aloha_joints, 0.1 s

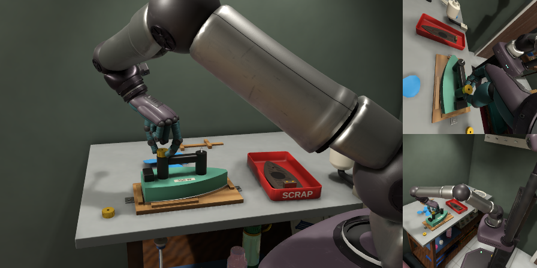R joints -39 57 -45 61 15 103 141, 553 94 128, 2 -1 -100, -78 -62 -1, 19, tips 14 29 124, 24 62 125, 6 63 126, -10 43 56, -22 42 51. Torso joints 621. Base. Camera -133 435 426, 79 -52 -32, -54 -84 1
[-0.679, 0.996, -0.794, 1.072, 0.255, 1.796, 2.453, 0.20, 0.014, 0.029, 0.124, 0.024, 0.062, 0.125, 0.006, 0.063, 0.126, -0.010, 0.043, 0.056, -0.022, 0.042, 0.051, 0.621, 0.000, 0.000, 0.000]

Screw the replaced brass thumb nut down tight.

[-0.634, 1.024, -0.790, 1.017, 0.326, 1.876, 2.554, 0.25, 0.014, 0.025, 0.124, 0.024, 0.065, 0.125, 0.006, 0.066, 0.126, -0.010, 0.043, 0.056, -0.021, 0.041, 0.051, 0.621, 0.000, 0.000, 0.000]
